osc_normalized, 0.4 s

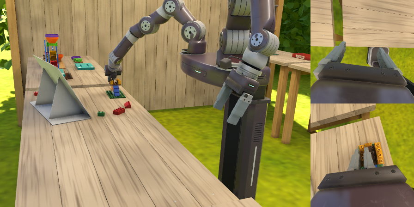R 387 -643 98, -1 -71 -71, -100 1 -1, 14. L 261 496 244, 37 -13 -92, -10 -99 10, 94. Base. Camera 753 1294 543, -31 -91 -29, -95 31 3

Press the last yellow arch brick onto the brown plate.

[-0.008, 0.005, -0.031, 0.008, -0.008, 0.001, 0.99, -0.002, 0.003, -0.001, 0.000, 0.000, 0.000, -1.00, 0.000, 0.000, 0.000]
